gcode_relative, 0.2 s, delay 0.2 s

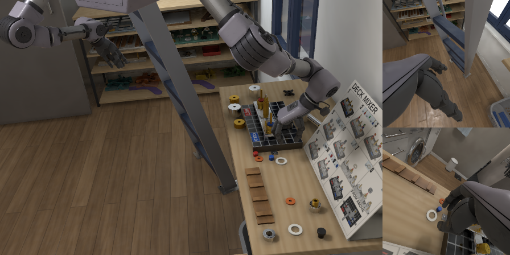R 154 -526 94, 1 0 -100, -52 86 -1, 34, tips 14 22 124, 23 71 126, 5 71 125, -11 40 66, -27 38 60. L 158 250 219, 9 -53 -84, -70 -63 33, 96, tips 15 12 123, 26 -105 124, 5 -106 125, -16 -106 122, -40 -102 103. Base. Camera -828 -941 867, 63 54 -56, 60 -80 -10

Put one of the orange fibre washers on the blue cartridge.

T1 G91 G1 X-0.6 Y-0.3 Z-2.3 A0.0 B0.1 C0.4 S34.1
